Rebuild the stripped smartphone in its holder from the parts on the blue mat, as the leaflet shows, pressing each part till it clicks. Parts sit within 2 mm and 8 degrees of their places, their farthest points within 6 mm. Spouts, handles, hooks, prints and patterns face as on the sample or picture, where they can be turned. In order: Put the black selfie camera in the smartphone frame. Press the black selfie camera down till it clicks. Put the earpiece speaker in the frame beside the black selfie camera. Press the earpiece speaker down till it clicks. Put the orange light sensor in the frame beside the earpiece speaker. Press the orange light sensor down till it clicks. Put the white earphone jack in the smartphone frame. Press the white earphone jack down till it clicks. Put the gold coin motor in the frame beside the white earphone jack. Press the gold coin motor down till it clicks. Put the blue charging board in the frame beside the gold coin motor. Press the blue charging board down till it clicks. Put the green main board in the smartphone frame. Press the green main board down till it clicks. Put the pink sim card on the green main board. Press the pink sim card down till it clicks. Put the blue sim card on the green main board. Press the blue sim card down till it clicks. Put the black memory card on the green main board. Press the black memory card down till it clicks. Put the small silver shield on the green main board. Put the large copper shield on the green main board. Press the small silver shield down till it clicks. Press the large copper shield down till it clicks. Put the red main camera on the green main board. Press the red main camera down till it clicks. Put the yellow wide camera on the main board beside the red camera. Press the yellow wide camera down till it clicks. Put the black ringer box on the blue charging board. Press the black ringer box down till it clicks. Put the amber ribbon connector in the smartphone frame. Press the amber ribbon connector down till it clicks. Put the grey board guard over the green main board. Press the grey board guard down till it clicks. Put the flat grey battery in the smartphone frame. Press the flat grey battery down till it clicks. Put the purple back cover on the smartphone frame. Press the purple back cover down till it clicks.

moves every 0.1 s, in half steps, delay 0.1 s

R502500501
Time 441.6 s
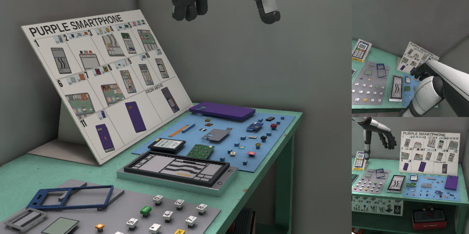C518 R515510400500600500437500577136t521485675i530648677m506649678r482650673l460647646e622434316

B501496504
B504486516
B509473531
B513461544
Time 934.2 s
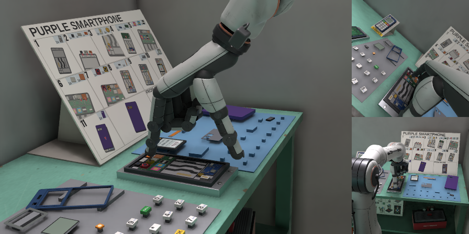C518 R503572427505600499406505533099t521484675i521646677m508562605r486557593l470555585e620481373

hold
hold
Ri500503499
R500500500
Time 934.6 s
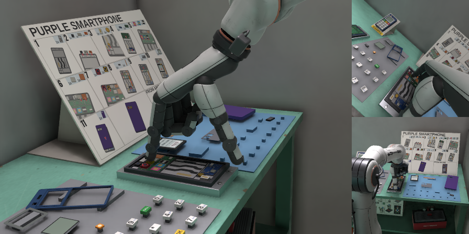C518 R503574426505600499406505533099t521484675i521646677m508562605r486557593l470555585e620481373

Ri500503499
hold
hold
R500500500
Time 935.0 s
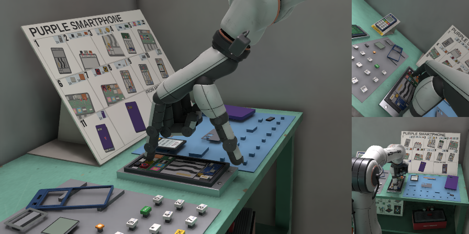C518 R502574426505600499406505533100t521484675i521649676m508562605r486557593l470555585e620481373

hold
hold
Ri501501500
hold
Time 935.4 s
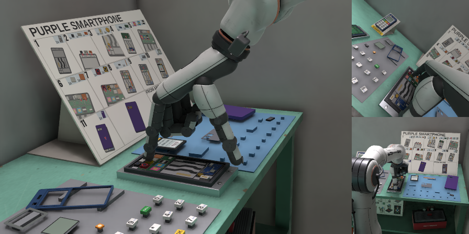C518 R502574426505600499406505533100t521484675i521649676m508562605r486557593l470555585e619481373

hold
R503500503499494499500
R504500507500488500500
R504500510500488500500
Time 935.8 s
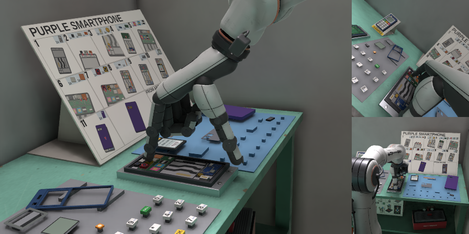C518 R502574427505600499405505530100t521484675i522648676m508562605r486557593l470555585e619481373

R504500507500490500500
R501500504500494500500i499501499
hold
R503494500499500499500
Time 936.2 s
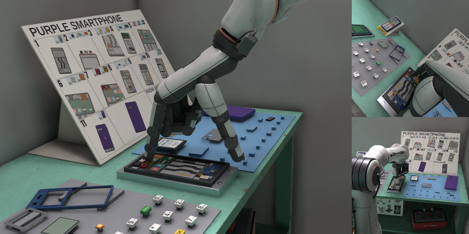C518 R503574428505600500403504524099t521484675i522647677m508562605r486557593l470555585e618481374

R503488500
R503480506i500505498
R503476509i500505498
R503480509
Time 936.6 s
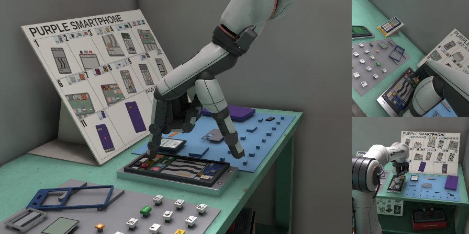C518 R503571429505600499403505524098t521484675i521644678m508562605r486557593l470555585e619481374

R503490506
R501496504i500505498
R501498501
hold
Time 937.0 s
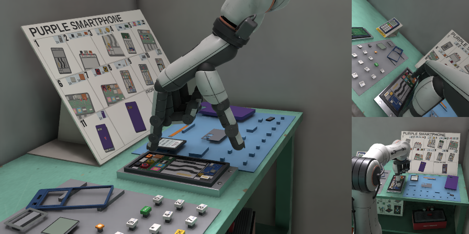C518 R503569430505600499403505524097t521484675i521643678m508562605r486557593l470555585e618481374

Rt500503501i500502499
Ri500499500
Rt500511503i500492502m500500497r500500498l500501498
Rt500502501i500506499m500500501r500500501l501500500
